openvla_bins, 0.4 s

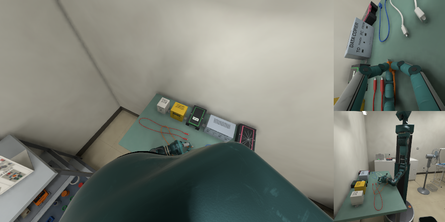R 150 241 757, 82 7 57, -49 60 63, 6, tips 0 -9 152, 11 7 152, -10 6 152. Base. Head -38 57. Camera 784, 0 -54 -84

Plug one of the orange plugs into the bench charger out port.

128 124 123 127 128 127 0 128 131 126 124 125 125 133 125 124 128 128 128 128 128
